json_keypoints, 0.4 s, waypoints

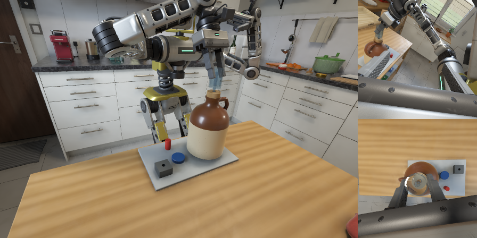R 480 -185 297, 43 1 -91, 4 -100 0, 39. L 273 86 447, 5 -96 -27, -96 -11 24, 110. Camera 803 -584 397, -69 56 -47, 60 80 6
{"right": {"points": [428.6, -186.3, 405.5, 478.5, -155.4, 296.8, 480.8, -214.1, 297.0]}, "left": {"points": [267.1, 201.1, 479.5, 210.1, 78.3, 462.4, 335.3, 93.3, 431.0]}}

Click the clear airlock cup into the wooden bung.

{"right": {"points": [429.4, -186.4, 397.9, 478.9, -160.3, 289.0, 480.4, -209.0, 288.8]}, "left": {"points": [266.8, 200.9, 479.4, 209.9, 78.0, 462.4, 335.2, 93.2, 431.0]}}
